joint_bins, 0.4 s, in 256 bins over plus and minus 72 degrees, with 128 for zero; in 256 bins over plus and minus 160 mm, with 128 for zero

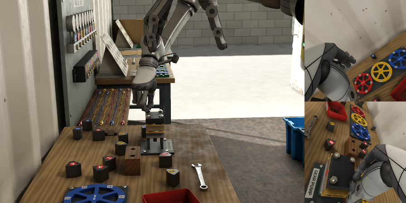R joints 83 71 -121 98 -24 20 97, 573 -254 974, -2 0 -100, 38 93 -1, 0, tips 18 39 122, 19 62 123, 7 47 75, -11 45 66. L joints 84 102 -66 122 -92 67 -136, 498 342 1266, 0 0 -100, -100 0 0, 104, tips 9 10 133, 25 -112 135, 6 -113 135, -11 -113 131. Torso joints 832. Base. Camera 571 1071 1349, -1 -97 -25, -100 2 -2

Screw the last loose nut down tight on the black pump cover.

147 122 100 165 174 41 161 1 128 128 128 128 128 128 128 128 128 128 128 128 128 128 128 128 128 129 128 255 128 128 128 128 128 128 128 128 128 128 128 128 126 128 128 128
